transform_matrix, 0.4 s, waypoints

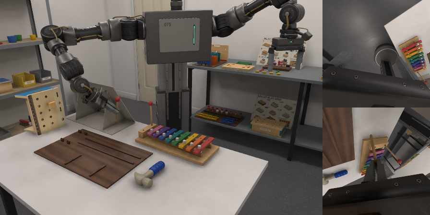R 316 -354 181, -14 71 -69, -89 21 40, 7. L 536 353 401, 0 0 -100, 0 -100 0, 110. Base. Camera 1507 -284 643, -93 12 -36, 14 99 -3
right matrix: -0.428 -0.893 -0.137 0.316 -0.671 0.213 0.710 -0.354 -0.605 0.396 -0.691 0.181; gripper: 0.007
left matrix: 1.000 0.000 -0.001 0.536 0.000 -1.000 0.000 0.353 -0.001 0.000 -1.000 0.401; gripper: 0.110
base: 0.000 0.000 0.000

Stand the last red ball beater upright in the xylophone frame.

right matrix: -0.002 -0.982 -0.191 0.307 -0.610 -0.151 0.778 -0.274 -0.793 0.118 -0.598 0.181; gripper: 0.000
left matrix: 1.000 0.000 0.000 0.536 0.000 -1.000 0.000 0.353 0.000 0.000 -1.000 0.401
